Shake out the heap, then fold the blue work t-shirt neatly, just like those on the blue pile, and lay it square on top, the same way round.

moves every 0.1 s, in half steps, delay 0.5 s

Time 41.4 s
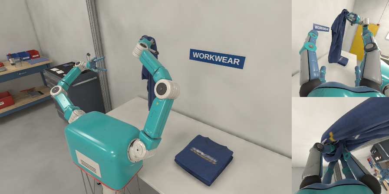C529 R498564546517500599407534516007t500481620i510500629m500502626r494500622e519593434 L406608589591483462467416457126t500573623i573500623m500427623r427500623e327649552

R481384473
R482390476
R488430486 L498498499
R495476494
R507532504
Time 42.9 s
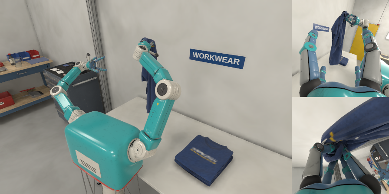C529 R498567546517500599407534516007t500481620i510500629m500502626r494500622e520593433 L406608589591483462467416457126t500573623i573500623m500427623r427500623e327649552

R494478492
hold
hold
hold
hold
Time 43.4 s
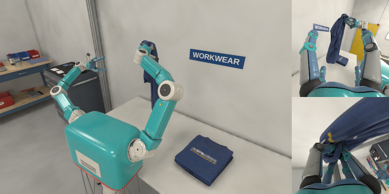C529 R497568545517500599407534515007t500481620i510500629m500502626r494500622e522594433 L406608589591483462467416457126t500573623i573500623m500427623r427500623e327649552

hold
hold
hold
hold
hold
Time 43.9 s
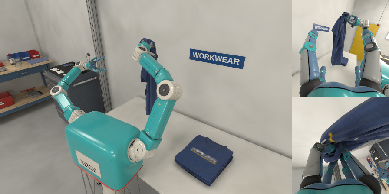C529 R497566544517501599407534515007t500481620i510500629m500502626r494500622e521593433 L406608589591483462467416457126t500573623i573500623m500427623r427500623e327649552

hold
hold
hold
hold
hold
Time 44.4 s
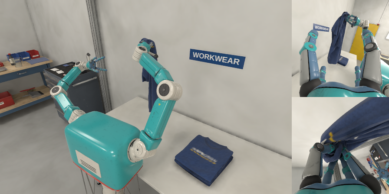C529 R497566544517501599407534515007t500481620i510500629m500502626r494500622e521593433 L406608589591483462467416457126t500573623i573500623m500427623r427500623e327649552

hold
hold
hold
hold
hold
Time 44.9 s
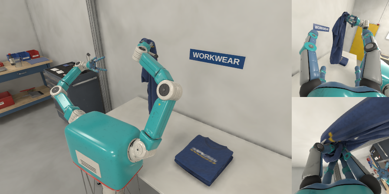C529 R497566544517501599407534515007t500481620i510500629m500502626r494500622e521593433 L406608589591483462467416457126t500573623i573500623m500427623r427500623e327649552

hold
hold
hold
hold
hold
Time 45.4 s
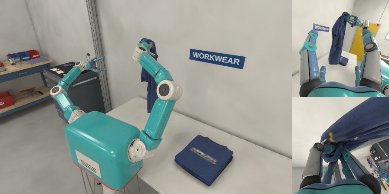C529 R497566544517501599407534515007t500481620i510500629m500502626r494500622e521593433 L406608589591483462467416457126t500573623i573500623m500427623r427500623e327649552

hold
hold
hold
hold
hold
